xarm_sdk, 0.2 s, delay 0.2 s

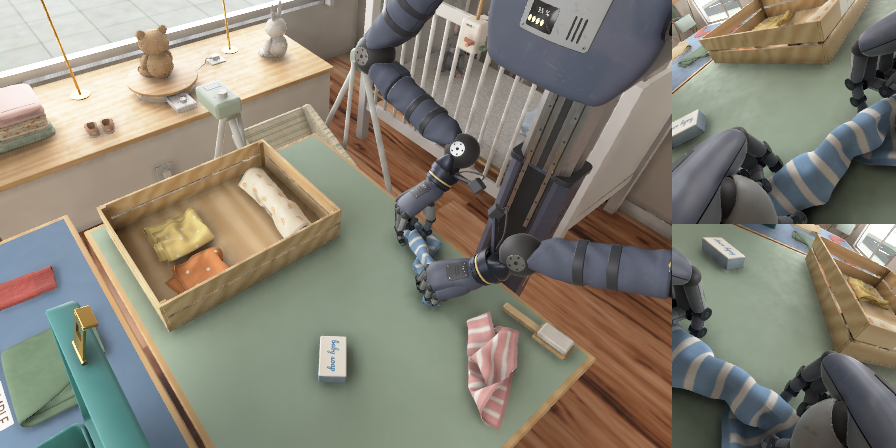R 260 -82 818, 8 19 -98, 92 -40 0, 20, tips 15 23 124, 16 71 125, 6 44 74, -10 40 66, -22 39 60. L 325 41 816, -15 -18 -97, -76 65 0, 22, tips 15 -21 124, 15 -72 125, 6 -43 74, -10 -40 66, -21 -39 59. Base. Camera 872 328 1604, -46 -51 -72, -76 65 3
right.set_servo_cartesian([259.9, -82.0, 817.8, -179.9, -12.0, 66.4])
right.set_gripper_position(173)
right.move_thumb(15.2, 22.7, 124.5)
right.move_index(15.6, 70.8, 125.3)
right.move_middle(6.1, 43.6, 74.4)
right.move_ring(-9.7, 40.0, 65.9)
right.move_little(-21.6, 39.1, 59.9)
left.set_servo_cartesian([324.7, 40.9, 816.3, -179.9, -13.9, -130.3])
left.set_gripper_position(191)
left.move_thumb(15.5, -21.0, 124.2)
left.move_index(15.5, -71.8, 125.1)
left.move_middle(5.8, -43.5, 74.5)
left.move_ring(-9.9, -40.0, 66.1)
left.move_little(-21.1, -39.4, 59.2)
base.move(0.0, 0.0, 0.0)

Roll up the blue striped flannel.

right.set_gripper_position(86)
right.move_thumb(15.2, 30.0, 124.5)
right.move_index(15.1, 64.0, 125.3)
right.move_middle(6.1, 43.2, 74.4)
right.move_ring(-10.5, 40.0, 65.9)
right.move_little(-21.3, 39.5, 59.9)
left.set_gripper_position(115)
left.move_thumb(14.9, -27.2, 124.3)
left.move_index(14.9, -65.8, 125.2)
left.move_middle(5.7, -43.6, 74.7)
left.move_ring(-9.9, -39.9, 66.1)
left.move_little(-20.8, -39.4, 59.3)
base.move(-0.1, 0.0, 0.0)
